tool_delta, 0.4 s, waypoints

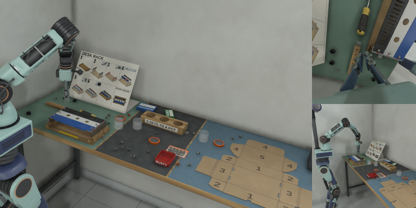R -425 854 1671, 0 100 1, 14 1 -99, 9. Base. Camera 962, 4 45 89, 100 -9 0

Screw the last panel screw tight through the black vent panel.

R586587501500500449491 B500500500
